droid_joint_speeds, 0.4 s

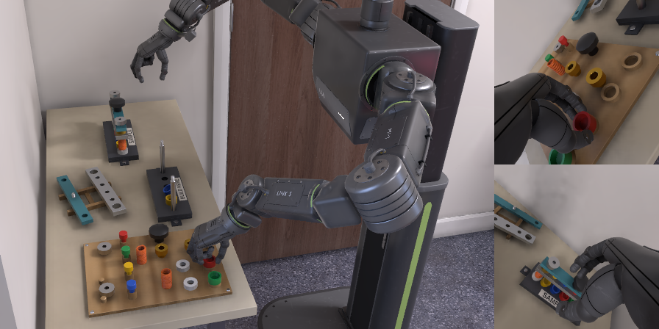R joints 127 75 -125 121 -111 60 -128, 494 -310 214, 0 0 -100, 100 0 0, 40, tips 13 13 104, 20 66 105, 5 66 105, -9 34 55, -18 32 50. L joints 90 61 -123 124 29 -44 74, 452 195 24, 0 0 -100, -94 34 0, 21, tips 13 -22 104, 20 -55 106, 5 -55 105, -8 -34 55, -18 -33 50. Torso joints 708. Base. Camera 666 1125 856, -25 -81 -53, -96 27 4

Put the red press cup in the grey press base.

[0.00, 0.00, 0.00, 0.00, 0.00, 0.00, 0.00, 0.50, 0.000, 0.000, 0.000, 0.000, 0.000, 0.000, 0.000, 0.000, 0.000, 0.000, 0.000, 0.000, 0.000, 0.000, 0.000, 0.32, -0.05, 0.00, 0.16, 0.34, -0.17, -0.07, 0.94, 0.000, -0.005, 0.000, -0.001, 0.003, -0.001, 0.000, 0.005, -0.002, 0.000, 0.000, -0.003, -0.001, 0.000, -0.005, 0.000, 0.000, 0.000, 0.000]
